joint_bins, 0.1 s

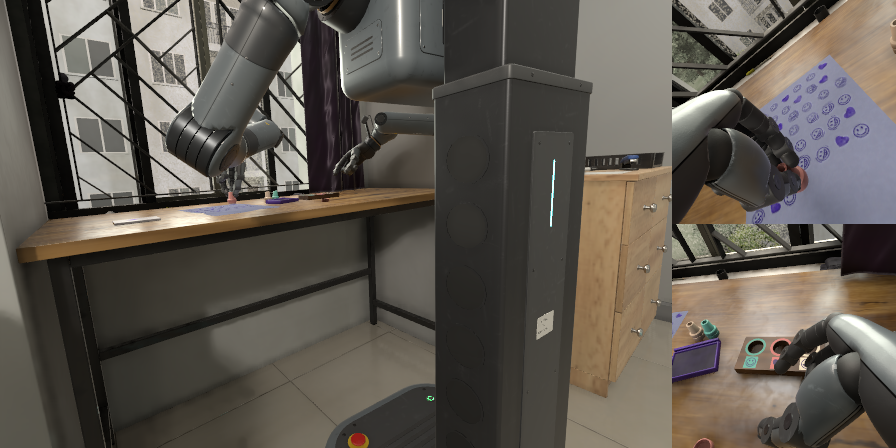R joints 18 51 -23 107 68 -53 50, 592 -169 854, -12 70 -70, 98 -2 -18, 28, tips 17 16 124, 26 77 125, 6 44 75, -13 40 66. L joints 15 34 -30 109 2 -80 55, 588 225 814, 7 6 -100, -96 -27 -9, 6, tips 17 -36 123, 24 -56 124, 6 -62 124, -14 -43 56. Torso joints 603. Base. Camera -379 471 854, 84 -52 -16, -53 -85 -5

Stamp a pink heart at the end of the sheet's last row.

128 128 128 128 128 128 128 76 128 128 128 128 128 128 128 128 128 128 128 128 128 127 129 126 131 129 128 0 128 128 128 128 128 128 128 128 128 128 128 128 128 128 128 128
